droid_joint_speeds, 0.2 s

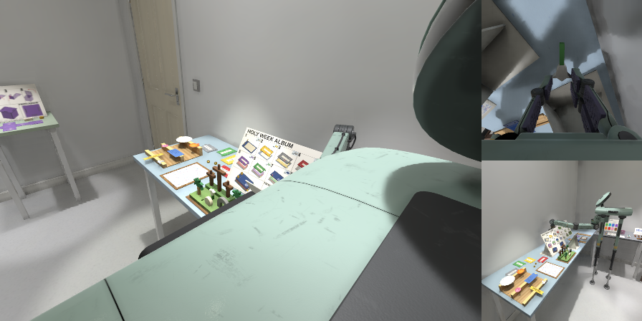R joints -57 94 80 41 -91 -106 135, 766 379 886, -7 -13 -99, 86 -52 1, 32. Torso joints 618. Base. Camera -101 71 1439, 61 64 -46, 73 -68 2

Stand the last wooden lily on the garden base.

[-0.10, 0.21, 0.01, 0.05, -0.05, 0.10, -0.15, 1.00, 0.010, 0.000, 0.000, 0.00]
